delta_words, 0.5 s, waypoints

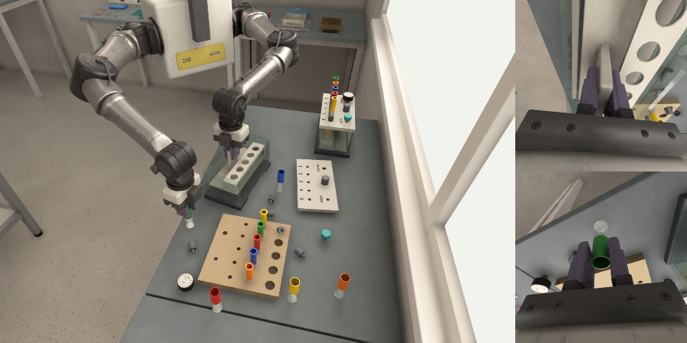R -191 665 582, 0 100 0, 46 0 89, 21. L -75 626 779, 0 100 0, 91 0 -42, 12. Base. Camera 739, 0 67 74, 100 -1 0

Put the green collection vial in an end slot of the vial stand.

R right 0 close 3 L down 33 near 1 tipaway 0 close 12 B500500500
